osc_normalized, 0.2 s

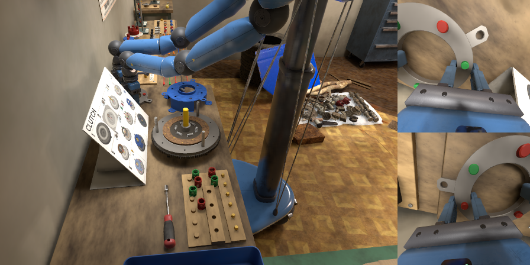R 684 -222 26, -1 0 -100, -54 84 0, 36. L 601 -94 26, -1 0 -100, -55 84 0, 36. Base. Camera 288 1035 742, -1 -78 -63, -100 0 1

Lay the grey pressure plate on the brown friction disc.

[0.002, 0.001, 0.137, 0.000, 0.000, 0.000, 0.57, 0.000, 0.003, 0.148, -0.007, -0.002, 0.003, 0.58, 0.000, 0.000, 0.000]
